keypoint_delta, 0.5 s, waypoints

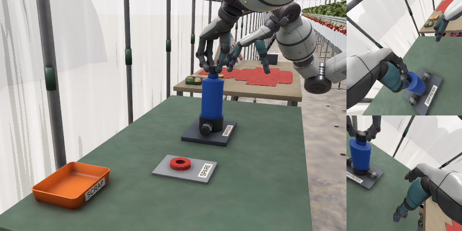R 296 216 1276, 0 100 0, -95 0 31, 119, tips 21 -14 152, 30 130 154, 6 130 155. L 136 175 1078, 0 100 -1, 63 -1 -78, 21, tips 21 -36 153, 34 -78 154, 8 -78 154. Base. Camera 1171, 0 31 95, 100 -1 0

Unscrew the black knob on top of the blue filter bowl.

R499501500t500500500 L499500499501500535500500470t504473491i498512496m500511496 B500500500
